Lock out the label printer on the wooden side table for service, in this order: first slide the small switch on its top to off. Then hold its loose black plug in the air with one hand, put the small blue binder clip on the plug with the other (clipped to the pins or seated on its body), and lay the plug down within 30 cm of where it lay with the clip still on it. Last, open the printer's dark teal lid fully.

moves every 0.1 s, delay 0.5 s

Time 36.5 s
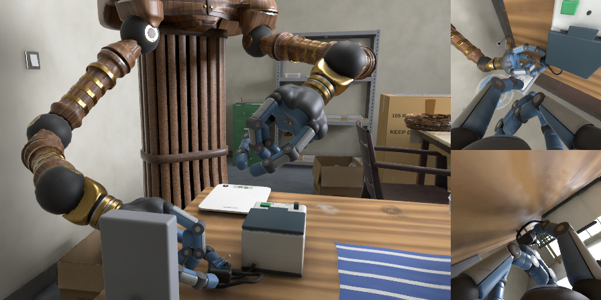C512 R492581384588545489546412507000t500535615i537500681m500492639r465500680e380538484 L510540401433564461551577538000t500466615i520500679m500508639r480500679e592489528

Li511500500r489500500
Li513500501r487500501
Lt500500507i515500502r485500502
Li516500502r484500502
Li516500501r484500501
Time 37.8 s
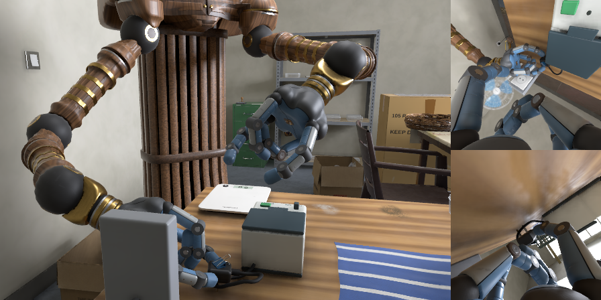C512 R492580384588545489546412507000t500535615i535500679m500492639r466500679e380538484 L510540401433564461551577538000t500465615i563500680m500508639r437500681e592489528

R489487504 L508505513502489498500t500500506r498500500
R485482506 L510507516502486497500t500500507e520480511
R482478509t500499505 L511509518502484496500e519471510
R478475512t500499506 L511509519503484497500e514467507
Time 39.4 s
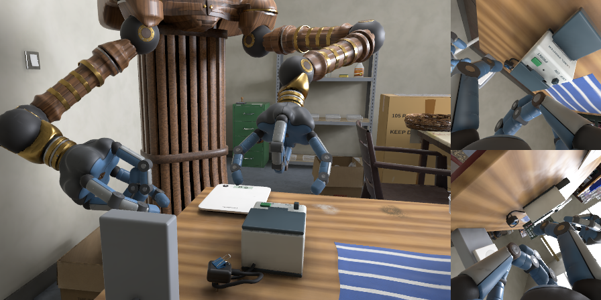C512 R467558400588546488547412507000t500535614i535500679m500493639r466500679e357534501 L525554420479576438522566572000t500465614i577500679m500508638r423500679e608472538

L499510496t500500507
Rt500499504 L499505498e493502495
hold
R500499502
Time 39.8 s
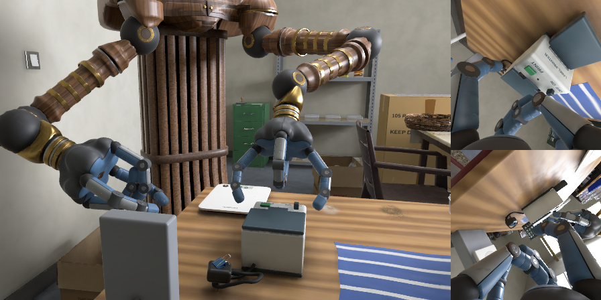C512 R466558401588545489546412507000t500535614i535500679m500492639r466500679e356535502 L525562418484577438518564574000t500465615i577500679m500508639r423500679e605477536

Rt500499505 L501500502t500501506
Rt500499506 Lt500501507
Lt500501507
Rt500500507 Li488500500r512500500
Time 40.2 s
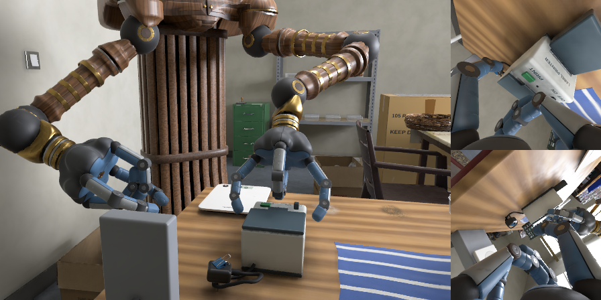C512 R466558401588545489546412507000t500535615i535500679m500493640r466500679e356534502 L524566416484577438518564574000t500465614i577500679m500508638r423500679e602480534

hold
Li489500500r511500500
Rt500499504 Li490500500r509500500
Rt500498504m500494491 Lt500501506i491500500r509500500
Lt500501507i491500500r509500500
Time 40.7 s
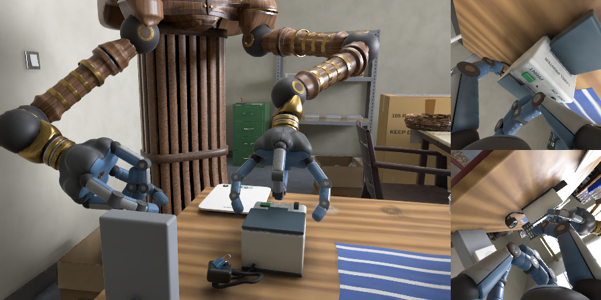C512 R466558402588545489546412507000t500535614i535500679m500492639r466500679e356534502 L525566416484577438518564574000t500465615i577500679m500508639r423500679e602480534

Rt500499505 Li490500499r510500499
Li488500498r512501498
Rt500500507 Li488499498
Lt500501507
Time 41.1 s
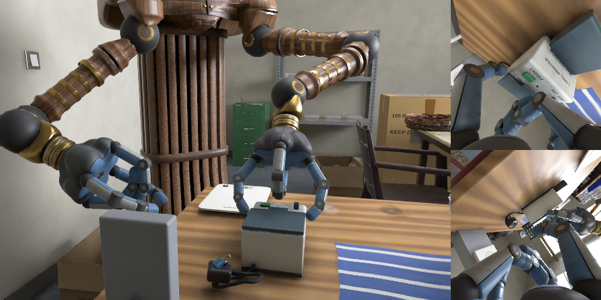C512 R466558402588545489546412507000t500535615i535500679m500493640r466500679e356534502 L525566416484577438518564574000t500465614i564500679m500508638r436500679e602480534

hold
Lt500501506
Rt500499504
L500497501
L500492500501500500500
Rt500499505 L499485498
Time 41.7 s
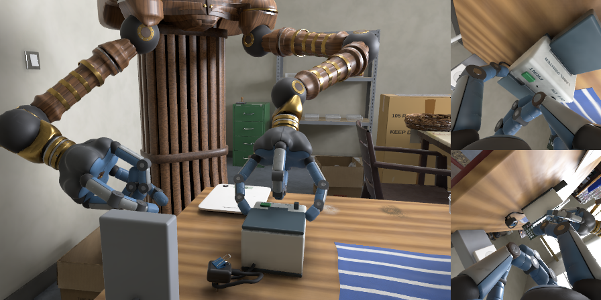C512 R466558402588545489546412507000t500535615i535500679m500493639r466500679e356534502 L525566416484577438518564574000t500465614i562500680m500508638r437500679e602480534

Rt500499506 L498475495502500499500
L497469490503500499500e488476488
Rt500500507 L496469485504500499500e484477486
Re502501497 L495472480504500499500e480482485
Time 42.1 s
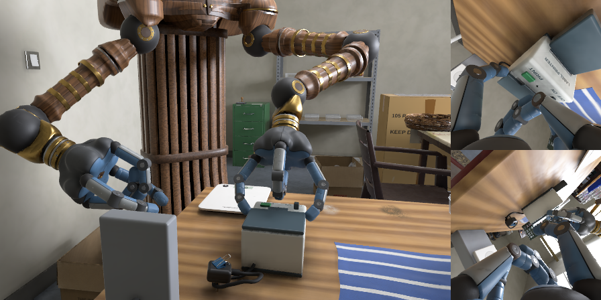C512 R466558402588545489546412507000t500535614i535500679m500493639r466500679e356534502 L525566416484577438518564574000t500465615i562500680m500508639r437500679e602480534

L494475476503499499500e475487482
Rt500498504 L493480473503499499500e472493481
Rm500494491 L492485471503500499500e468499480
L492490470503500499500e465503480
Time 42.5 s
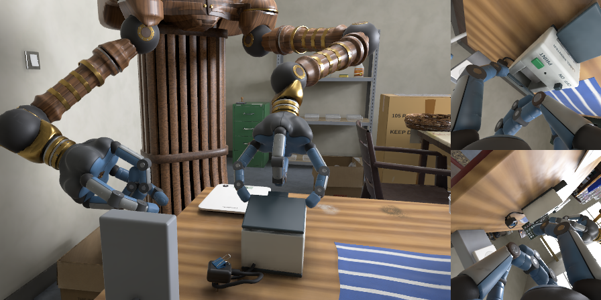C512 R466558402588545489546412507000t500535614i535500679m500492639r466500679e356534502 L524557413485579440519562576000t500465614i562501680m500508638r437502679e600473532

Rt500499505 L492496471502500499500e464507482
Rt500500506 L493499475502500499500e465510484
L495501481e470509487
Rt500500507 L496503486501499500500
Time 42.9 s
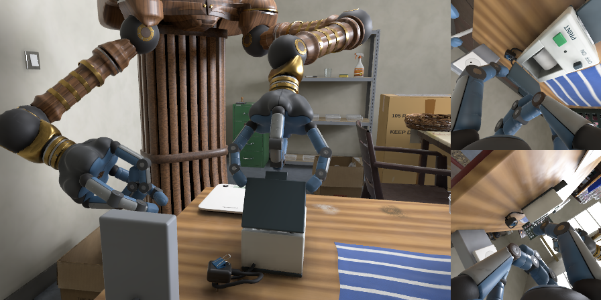C512 R466558401588545489546412507000t500535615i535500679m500493640r466500679e356534502 L522547403486582445520557580000t500465614i562500680m500508639r437501679e591466525

L497502489
L498502492500500500500
Rt500498504
L500498500
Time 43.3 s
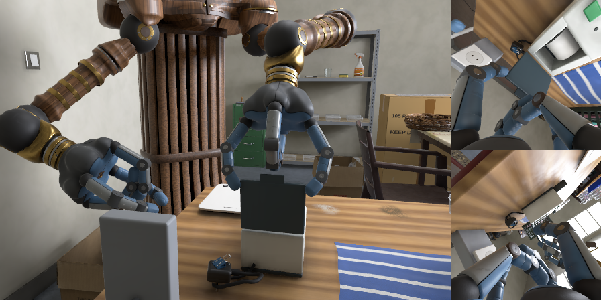C512 R466558401588546489546412507000t500535614i535500679m500492639r466500679e356534502 L518545390487585449521552583000t500465614i562500680m500508639r437502679e577468517

hold
Rt500499505 L500499501
Rt500500506 Lt500500507i512500500r488500500
Li512500501r488500501
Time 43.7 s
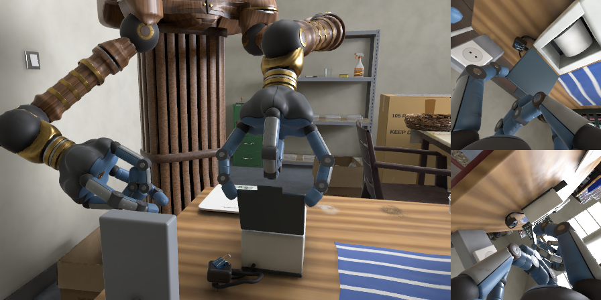C512 R466558402588546489546412507000t500535615i535500679m500493640r466500679e356534503 L517547384487586451521551584000t500465614i562501680m500508638r437502679e568471514

Rt500500507 Li512500500r488500500
Lt500501507i510499499r490499499
L501499502i506499499r496498499
Rt500498504 Lt500501506i503499499
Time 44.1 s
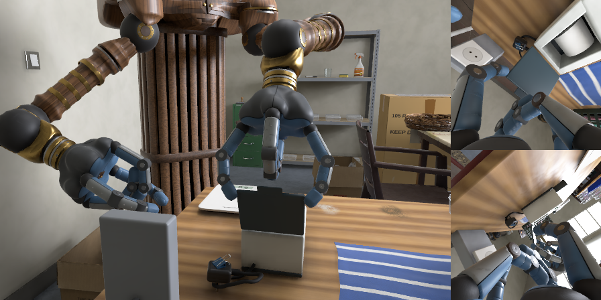C512 R466558402588545489546412507000t500534614i535500679m500492639r466500679e356534503 L517547384487586451521551584000t500465615i562501680m500508639r437503679e568471514

Lt500501507
R500499501 Li499500500r501499500
Rt500499505
Rt500500506 Lt500501507
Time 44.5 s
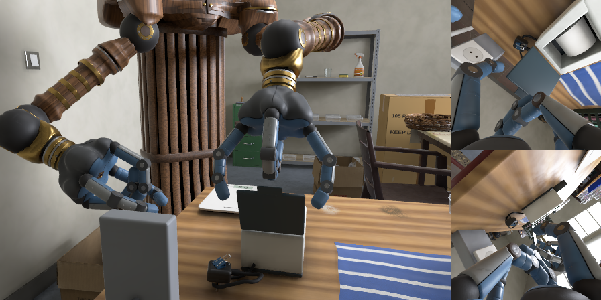C512 R466558401588545489546412507000t500535615i535500679m500493640r466500679e356534503 L517547384487586451521551583000t500465614i575501680m500508638r424503679e568471514

hold
Rt500500507
Lt500501506
L500497502t500501507
Rt500498504 L501494504
L502489507
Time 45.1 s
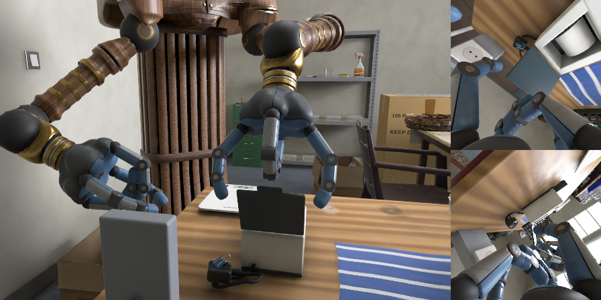C512 R466558401588545489546412507000t500535615i535500679m500493639r466500679e356534502 L517547384487586451520551583000t500465614i577500679m500508638r423500679e568471514

L503483510
Rt500499505 L503477514t500501507
Rt500500506 L504472518
L506470521t500501506e517480507
